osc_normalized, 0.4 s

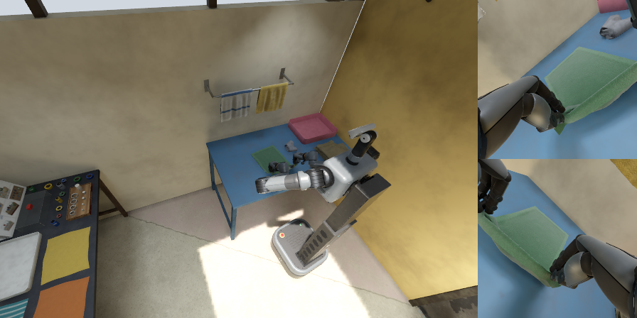R 468 -94 110, 6 0 -100, 100 8 6, 0, tips 15 39 124, 24 49 125, 6 50 126, -13 47 121. L 490 113 92, 6 -1 -100, -99 9 -6, 0, tips 15 -36 123, 24 -52 125, 6 -51 125, -13 -47 121. Base. Camera -288 944 1469, 56 -34 -75, -48 -88 5

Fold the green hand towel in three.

[-0.233, 0.003, -0.272, -0.011, 0.046, -0.002, 1.00, 0.000, 0.000, 0.000, 0.000, 0.000, 0.000, 0.000, 0.000, 0.000, 0.000, 0.000, 0.000, -0.178, 0.002, -0.215, 0.003, 0.048, 0.002, 1.00, 0.000, 0.000, 0.000, 0.000, 0.000, 0.000, 0.000, 0.000, 0.000, 0.000, 0.000, 0.000, 0.000, 0.000, 0.000]
